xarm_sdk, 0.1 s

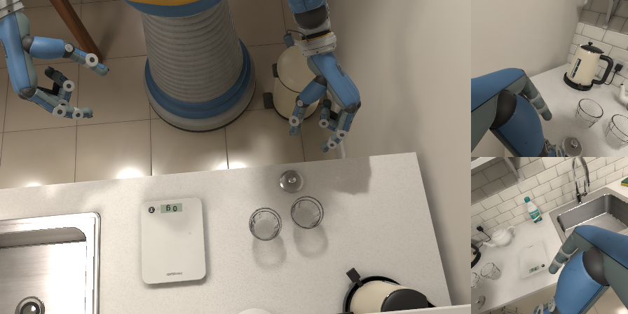R 638 -174 289, 15 73 -66, 87 -41 -26, 51, tips 26 20 198, 27 123 200, 11 70 118, -18 65 105. L 738 360 122, 56 -38 -74, -56 -83 0, 41, tips 27 -24 198, 28 -112 200, 11 -70 120, -18 -65 107. Camera 1098 146 1126, -31 0 -95, 9 100 -2
right.set_servo_cartesian([638.4, -173.9, 289.4, -158.5, -44.4, 49.2])
right.set_gripper_position(281)
right.move_thumb(26.5, 19.8, 198.3)
right.move_index(26.7, 122.8, 199.7)
right.move_middle(10.6, 70.0, 117.9)
right.move_ring(-18.3, 64.7, 104.7)
left.set_servo_cartesian([738.2, 360.0, 122.1, 179.8, -42.2, -33.9])
left.set_gripper_position(226)
left.move_thumb(26.7, -24.1, 198.4)
left.move_index(27.8, -111.5, 200.1)
left.move_middle(10.7, -70.1, 119.6)
left.move_ring(-18.3, -64.8, 106.6)

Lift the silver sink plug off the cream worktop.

right.set_servo_cartesian([638.4, -173.8, 289.5, -158.5, -44.4, 49.3])
right.set_gripper_position(287)
right.move_thumb(26.5, 21.8, 198.3)
right.move_index(25.9, 128.0, 199.6)
right.move_middle(10.5, 70.1, 120.2)
right.move_ring(-18.0, 64.7, 106.7)
left.set_servo_cartesian([747.0, 353.7, 101.5, 180.1, -42.0, -34.0])
left.set_gripper_position(156)
left.move_thumb(26.7, -35.1, 198.4)
left.move_index(27.8, -105.5, 200.1)
left.move_middle(10.6, -70.3, 119.7)
left.move_ring(-18.3, -64.8, 106.5)
